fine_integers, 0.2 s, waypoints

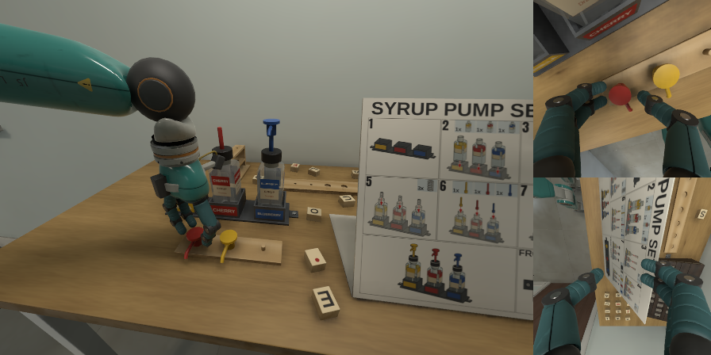R 442 -334 317, 1 1 -100, 100 7 1, 52, tips 0 -35 145, 12 34 147, -12 34 146. L 425 171 41, 1 3 -100, -48 -88 -3, 43, tips 0 30 145, 12 -30 147, -12 -29 147. Base. Head 7 29. Camera 198 11 288, 87 11 -48, 12 -99 0
44194,-33449,31663,21426,22929,229,5196,0,-3506,14526,1152,3406,14653,-1151,3395,14624,42465,17144,4098,-30132,7728,-117,4250,0,3031,14531,1151,-2951,14661,-1152,-2908,14672,0,0,0,1206,4976

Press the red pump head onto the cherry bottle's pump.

44196,-33454,31653,21428,22928,227,5262,0,-3534,14530,1151,3437,14658,-1151,3429,14629,42462,17129,4086,-30136,7728,-123,3510,0,2581,14531,1151,-2501,14661,-1152,-2458,14672,8,5,0,1196,4978
